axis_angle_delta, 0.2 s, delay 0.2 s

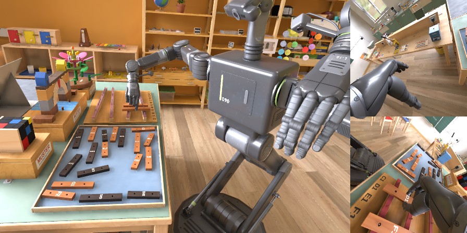R 201 -538 67, -1 1 -100, 51 86 0, 11, tips 15 28 124, 15 64 125, 7 44 68, -10 41 60, -21 41 55. L 414 341 403, 0 0 -100, -100 0 0, 96, tips 15 12 123, 21 -106 124, 4 -106 125, -13 -107 122, -28 -104 102. Base. Camera 805 450 586, -60 -67 -44, -76 65 7

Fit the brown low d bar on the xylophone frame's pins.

right position: 0.0 0.0 -0.4; gripper: 0.0; thumb: 0.0 0.4 -0.1; index: 0.0 -0.4 -0.1; middle: 0.0 0.0 0.0; ring: 0.1 0.0 0.1; little: 0.1 -0.1 0.1
left position: 0.0 0.0 0.0
base: 0.0 0.0 0.0
